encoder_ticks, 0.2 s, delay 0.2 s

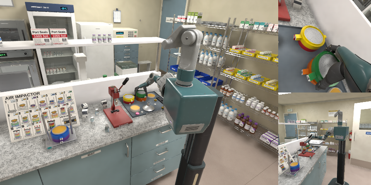R joints -44 42 77 63 77 -66 -46, 80 -760 64, -1 1 -100, 86 -51 -2, 96, tips 10 -3 125, 32 109 119, 4 117 116, -20 112 116, -31 122 88. Torso joints 837. Base. Camera 370 620 789, -17 -88 -45, -99 16 5
1546,2529,2924,2770,2922,1301,1529,96,10,-3,125,32,109,119,4,117,116,-20,112,116,-31,122,88,837,0,0,2048

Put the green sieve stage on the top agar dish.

1541,2529,2929,2777,2924,1295,1533,86,10,5,126,31,108,120,4,113,117,-21,109,117,-30,122,87,837,0,0,2048
